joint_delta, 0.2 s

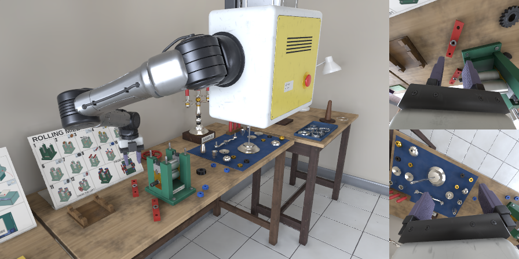R joints -42 121 12 125 96 -71 12, 327 -422 320, -31 -21 -93, -57 82 0, 94. L joints 69 27 -100 87 72 -70 -141, 517 122 139, -1 0 -100, -43 -90 0, 40. Torso joints 487. Base. Camera -376 710 625, 64 -70 -32, -74 -67 -2

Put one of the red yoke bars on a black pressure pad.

L462474478426484557419500 B500500500
